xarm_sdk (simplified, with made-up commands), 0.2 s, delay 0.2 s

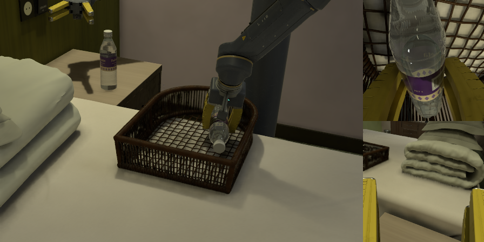R 638 -315 199, 49 87 -7, 87 -49 1, 110. L 427 342 49, -11 -33 -94, 84 -53 9, 51. Camera 1139 1347 686, -45 -77 -46, -87 48 5
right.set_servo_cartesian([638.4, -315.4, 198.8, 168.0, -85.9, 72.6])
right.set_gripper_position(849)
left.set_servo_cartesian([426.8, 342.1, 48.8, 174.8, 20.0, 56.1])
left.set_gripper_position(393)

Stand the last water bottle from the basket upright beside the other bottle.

right.set_servo_cartesian([638.2, -315.6, 198.9, 167.8, -85.9, 72.8])
left.set_servo_cartesian([435.8, 323.3, 133.8, 173.0, 18.5, 54.5])
left.set_gripper_position(308)
